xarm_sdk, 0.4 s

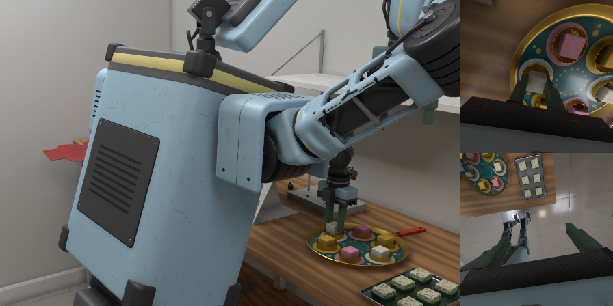R 290 -320 441, 0 0 -100, 0 -100 0, 110. L 540 6 41, 0 0 -100, -7 -100 0, 33. Base. Camera -546 -844 603, 61 75 -25, 78 -63 2
right.set_servo_cartesian([289.7, -320.1, 441.5, -179.9, -0.1, 0.0])
right.set_gripper_position(850)
left.set_servo_cartesian([539.5, 6.0, 41.3, 179.9, 0.2, -4.0])
left.set_gripper_position(258)
base.move(0.0, 0.0, 0.0)

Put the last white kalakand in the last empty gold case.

right.set_servo_cartesian([289.7, -320.2, 441.5, -179.9, -0.1, 0.0])
left.set_servo_cartesian([539.3, 5.9, 33.9, 179.9, 0.2, -4.0])
left.set_gripper_position(254)
base.move(0.0, -0.2, 0.0)
